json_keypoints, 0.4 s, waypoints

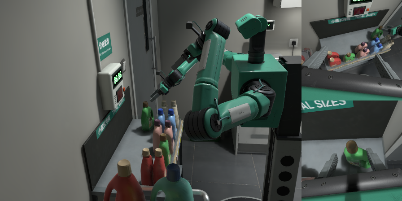R 628 -264 1047, 74 12 -66, 15 -99 -2, 68. L 390 230 1407, 66 -34 -67, -47 -89 -1, 110. Base. Camera 307 1362 1716, 18 -91 -38, -98 -17 -7
{"right": {"points": [539.0, -278.9, 1126.0, 621.9, -220.7, 1048.0, 634.8, -307.9, 1046.4]}, "left": {"points": [311.1, 270.5, 1487.9, 359.8, 172.1, 1406.8, 420.3, 287.2, 1407.6]}, "base": [0.0, 0.0, 0.000]}

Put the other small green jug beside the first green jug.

{"right": {"points": [588.4, -271.4, 1088.0, 672.1, -218.1, 1010.0, 683.4, -295.5, 1008.6]}, "left": {"points": [311.5, 270.4, 1487.9, 360.2, 172.0, 1406.7, 420.6, 287.1, 1407.6]}, "base": [0.1, -0.1, 0.000]}
